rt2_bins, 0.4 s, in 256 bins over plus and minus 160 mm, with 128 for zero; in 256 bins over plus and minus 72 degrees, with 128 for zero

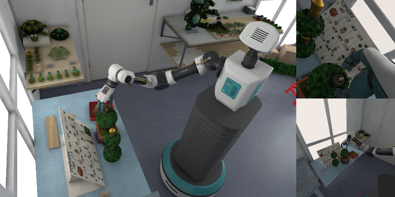R 590 -440 278, 0 0 -100, 98 18 0, 49, tips 15 15 125, 24 79 126, 7 78 125, -10 41 61, -22 40 55. Base. Camera 1036 241 1197, -53 -46 -71, -73 68 11

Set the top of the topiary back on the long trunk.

0 129 128 129 128 128 128 128 128 129 128 128 127 128 128 128 128 128 128 130 128 128 129 128 128 128
